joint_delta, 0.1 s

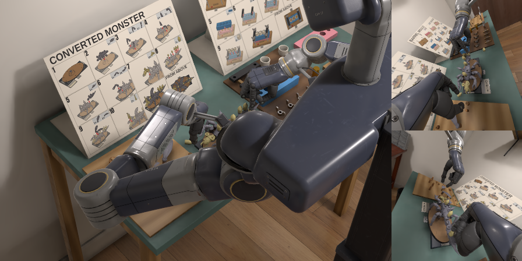R joints 84 55 -105 94 106 -47 -66, 430 -181 84, 11 32 -94, 48 81 33, 0, tips 21 44 80, 18 45 123, 7 44 75, -10 40 67, -22 38 60. L joints 42 67 -100 104 60 -49 8, 428 23 115, 1 0 -100, -50 86 0, 11, tips 15 -28 124, 15 -65 125, 6 -43 74, -10 -40 66, -21 -39 60. Torso joints 648. Base. Camera -402 787 1345, 50 -46 -73, -66 -75 1

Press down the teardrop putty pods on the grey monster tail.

R498521502512507504514500t500501500i499506502m500500500r500500500l500500500 L448506511499397462576500t500500500i500500500m500500500r500500500l501500499 T499 B500500500
